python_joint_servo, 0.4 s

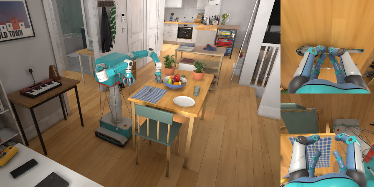R joints 86 68 -56 124 105 -99 -60, 372 -223 197, 0 0 -100, -73 68 0, 55, tips 0 -34 123, 34 0 123, 0 34 123, -34 0 123. L joints 68 82 -76 113 -92 72 -85, 419 372 20, 1 0 -100, -66 -75 0, 10, tips 0 11 124, 13 0 124, 0 -13 124, -13 0 124. Torso joints 328. Base. Camera 1305 -1603 931, -45 77 -45, 87 50 -1
right.servo_j([1.495, 1.182, -0.981, 2.167, 1.838, -1.724, -1.043])
right.gripper.move(0.055)
right.move_thumb(0.000, -0.034, 0.123)
right.move_index(0.034, 0.000, 0.123)
right.move_middle(0.000, 0.034, 0.123)
right.move_ring(-0.034, 0.000, 0.123)
left.servo_j([1.188, 1.431, -1.330, 1.975, -1.614, 1.253, -1.478])
left.gripper.move(0.010)
left.move_thumb(0.000, 0.011, 0.124)
left.move_index(0.013, 0.000, 0.124)
left.move_middle(0.000, -0.013, 0.124)
left.move_ring(-0.013, 0.000, 0.124)
torso.move(0.328)
base.move(0.000, 0.000, 0.000)

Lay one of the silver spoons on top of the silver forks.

right.servo_j([1.495, 1.183, -0.980, 2.168, 1.838, -1.724, -1.042])
right.move_index(0.035, 0.000, 0.123)
right.move_middle(0.000, 0.035, 0.123)
right.move_ring(-0.035, 0.000, 0.123)
left.servo_j([1.198, 1.445, -1.322, 1.988, -1.601, 1.265, -1.477])
left.gripper.move(0.000)
left.move_thumb(0.000, 0.007, 0.121)
left.move_index(0.008, 0.000, 0.121)
left.move_middle(0.000, -0.007, 0.120)
left.move_ring(-0.006, 0.000, 0.120)
